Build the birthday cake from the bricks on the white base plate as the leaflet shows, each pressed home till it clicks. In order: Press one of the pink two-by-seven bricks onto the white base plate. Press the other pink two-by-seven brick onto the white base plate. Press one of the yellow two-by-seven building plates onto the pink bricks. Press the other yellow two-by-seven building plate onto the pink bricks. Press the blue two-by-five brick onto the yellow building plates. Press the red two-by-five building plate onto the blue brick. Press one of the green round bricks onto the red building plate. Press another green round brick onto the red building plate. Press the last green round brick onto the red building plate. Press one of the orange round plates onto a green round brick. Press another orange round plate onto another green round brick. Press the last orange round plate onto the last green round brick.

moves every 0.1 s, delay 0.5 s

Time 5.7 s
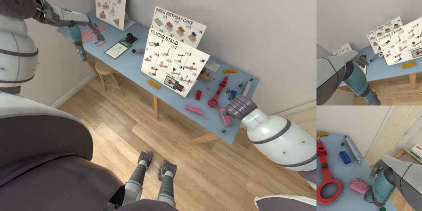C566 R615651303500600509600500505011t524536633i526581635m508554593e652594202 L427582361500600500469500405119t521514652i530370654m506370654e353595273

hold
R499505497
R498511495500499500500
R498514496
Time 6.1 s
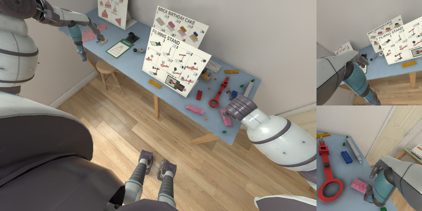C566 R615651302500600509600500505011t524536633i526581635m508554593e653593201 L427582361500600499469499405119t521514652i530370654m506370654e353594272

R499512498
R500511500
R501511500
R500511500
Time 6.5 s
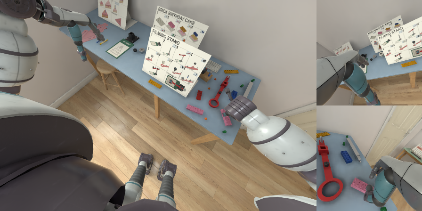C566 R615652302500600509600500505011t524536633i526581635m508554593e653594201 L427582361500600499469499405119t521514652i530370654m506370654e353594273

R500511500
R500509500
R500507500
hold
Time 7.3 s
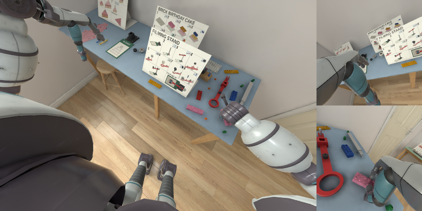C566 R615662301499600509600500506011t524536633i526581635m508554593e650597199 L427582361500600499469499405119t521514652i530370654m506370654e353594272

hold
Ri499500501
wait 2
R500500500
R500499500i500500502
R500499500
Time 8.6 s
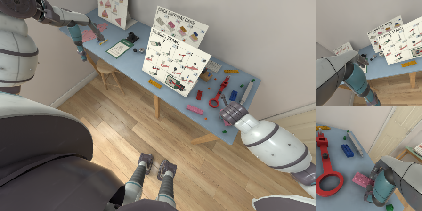C566 R615662301500600509600500506011t524536633i526580636m508554593e651597199 L427582361500600499469499405119t521514652i530370654m506370654e353594272

Rt500503500i501496500
Rt500504500i501494500
Rt500504500i501494499
Rt500499500i500498499
Rt501503498i501496498m500500497
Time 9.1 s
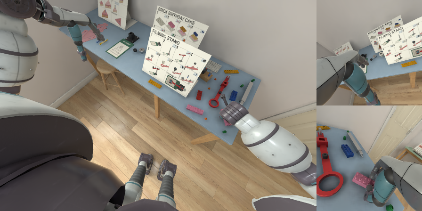C566 R615662301499600509600500506011t524536633i526581636m508554593e651597199 L427582361500600499469499405119t521514652i530370654m506370654e353594272

Rt501507496i501493496m500499496
Rt501509496i501492496m500500496
Rt501506497i501495497m500500496
Rt500503499i500497499m500500496
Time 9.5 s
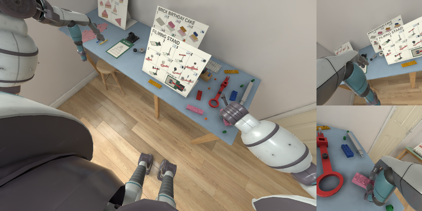C566 R615662301500600509600500506007t524538634i526577636m508554593e651597199 L427582361500600499469499405119t521514652i530370654m506370654e353594272

Rm500500496
Rm500500496
R500498500t500505498i501496498m500500496
R500493500
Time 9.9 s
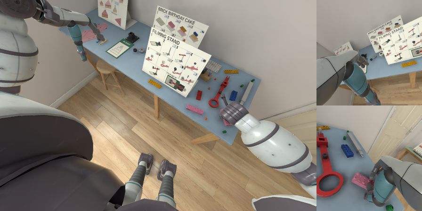C566 R615662301499600509600500506007t524538633i526576635m508554589e651597199 L427582361500600499469499405119t521514652i530370654m506370654e353594272

R500485500m500501497e505493503
R500478501e506490504
R500472509499498500500e505492509
R501466522499495500500e503495518
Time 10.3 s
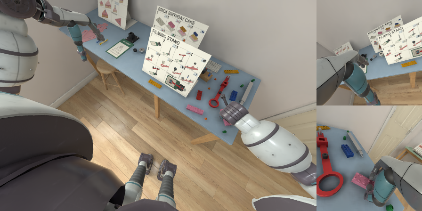C566 R615662301499600509600500506007t524538633i526576635m509554583e651597199 L427582361500600499469499405119t521514652i530370654m506370654e353594272

R501468536499493500500e501499527
R502473546500491500500e499502533
R502480552500490500500e496504536
R501486554500489500500i501495499m500501499e495504537
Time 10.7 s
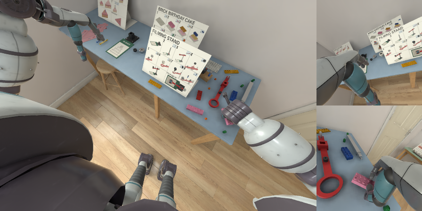C566 R615656301500600510600500506007t524538633i527576635m509555580e652594199 L427582361500600499469499405119t521514652i530370654m506370654e353594272

R501488556500489500500t501506497i501494498e493502537
R501493556500489500500t501507497e492502536
R502495556501489500500t501508497i501493497e492501535
R502499556501488500500t501509496i501492496e491501534
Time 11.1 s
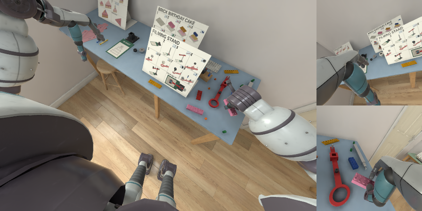C566 R616642317499600508599500517007t524538633i527576635m509555580e652594213 L427582361500600499469499405119t521514652i530370654m506370654e353594273

R502500556501488500500t501510496i501491496e490501533
R502499556502489500500e489499534
R502500556502489500500e488499534
R502501556502489500500e487498534
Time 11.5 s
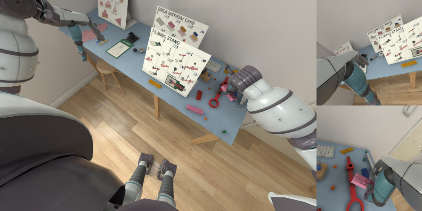C566 R616638340497600507595500532008t524538633i527576636m508556579e649595230 L427582361500600499469499405119t521514652i530370654m506370654e353594273

R502502556501488500500e486497534
R502504556501488500500e485496534
R502506556502489500500e483496534
R501510555502489500500e481496534
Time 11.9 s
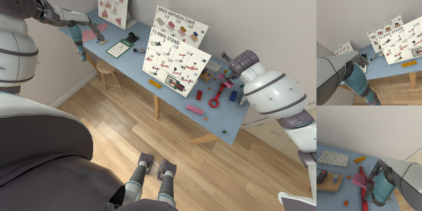C566 R617638364496600506588501547007t524538633i526576636m508556579e644595245 L427582361500600499469499405119t521514652i530370654m506370654e353594273

R502513554502489500500e479496534
R502516553502489500500e476496535
R502522548502491500500e475498532
R501530540502492500500e475501527
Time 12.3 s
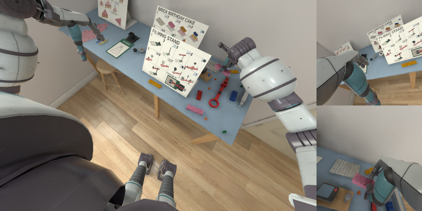C566 R617638387495600505579501562007t524538633i526576636m508556579e637593260 L427582361500600499469499405119t521514652i530370654m506370654e353594273

R501533527502495500500e479504518
R501528513
R501519503502499499500
R501511498
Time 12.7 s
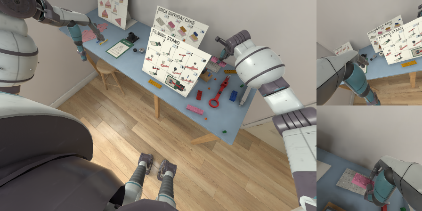C566 R618644410493600504568501573007t524538633i526576636m508556579e627590276 L427582361500600499469499405119t521514652i530370654m506370654e353594273

Rt500505499i501494498
Rt500503500
Rt499496503i499502503m500498514
R499501500t499499503i499499503
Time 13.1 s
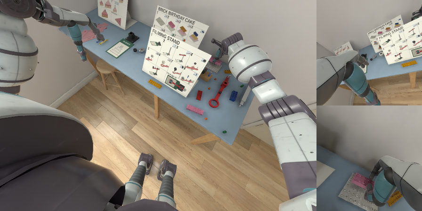C566 R618654420492600504564501577007t524538633i526576636m508556579e621591281 L427582361500600499469499405119t521514652i530370654m506370654e353594272

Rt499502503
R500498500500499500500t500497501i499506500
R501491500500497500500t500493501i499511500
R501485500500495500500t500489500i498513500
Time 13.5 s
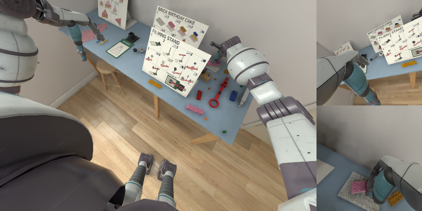C566 R618657419493600506563500578000t525548630i528566632m509556579e621592281 L427582361500600499469499405119t521514652i530370654m506370654e353594273

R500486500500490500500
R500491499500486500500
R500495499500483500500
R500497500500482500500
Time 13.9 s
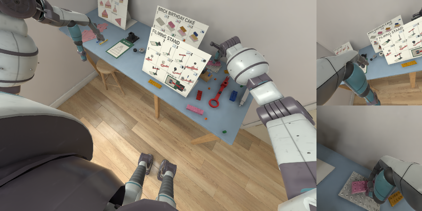C566 R618657419493600506563500578000t524547633i528567635m509554593e621592281 L427582361500600499469499405119t521514652i530370654m506370654e353594272

R500499500499482501500
R501500500499482501500
R501501500500483501500
R500504499500486501500
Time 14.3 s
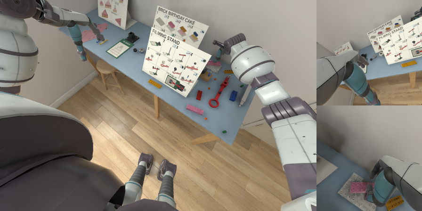C566 R618651419493600505549499587010t524537633i526580635m509554593e625590279 L427582361500600499469499405119t521514652i530370654m506370654e353594272

R500507499500490501500
R500509500500494501500
Re500499501
hold
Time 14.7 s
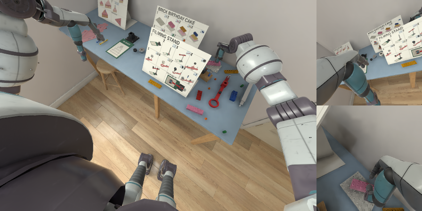C566 R618651419492600502525500597010t524536633i526580635m509554593e627588278 L427582361500600499469499405119t521514652i530370654m506370654e353594272

hold
hold
R499505500t500499500i500501500
R499509500
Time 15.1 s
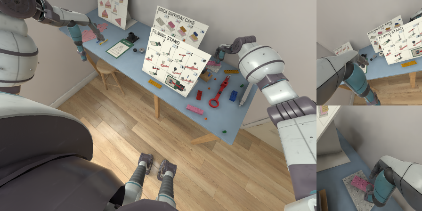C566 R618654419491600501512500599010t524536633i526580635m509554593e626588279 L427582361500600499469499405119t521514652i530370654m506370654e353594272

R499511500
R500508500
R500507500
R500506500
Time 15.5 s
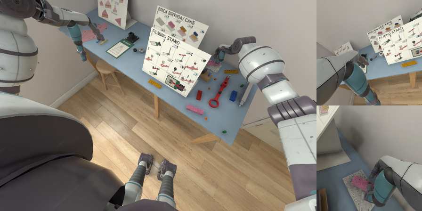C566 R618654419491600501512500599010t524536633i526580635m509554593e626587279 L427582361500600499469499405119t521514652i530370654m506370654e353594273

R500506500
R500505500
hold
R500503500
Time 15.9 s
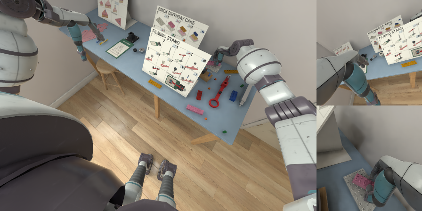C566 R617658419491600501512500599011t524536633i526581635m509554593e625589279 L427582361500600499469499405119t521514652i530370654m506370654e353594272

hold
hold
R500501501
R500499501
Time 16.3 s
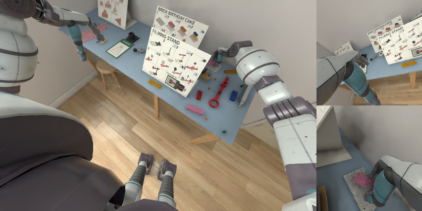C566 R618659419491600501512500599011t524536633i526581635m509554593e625589279 L427582361500600499469499405119t521514652i530370654m506370654e353594273

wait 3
Rt500502501i500498500
Rt500505500i500495500
hold
Ri500498500
Rt501501498i501497498m500500499
